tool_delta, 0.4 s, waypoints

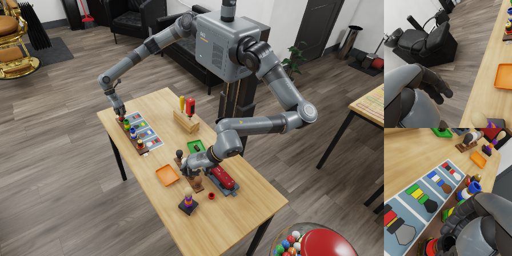R -435 979 1154, -7 99 8, 65 11 -75, 23, tips 17 26 123, 25 64 124, 6 67 124, -13 41 64. L 30 777 559, 0 100 0, 100 0 -9, 58, tips 17 -10 124, 27 -84 125, 6 -85 125, -13 -40 66. Base. Camera 1064, 1 69 72, 100 -1 0

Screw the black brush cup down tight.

R498499502499512600484t506546476i498477490m500474487r500500495 L500500500500500500501t500500500i500500500m500499500r500500499 B500500500
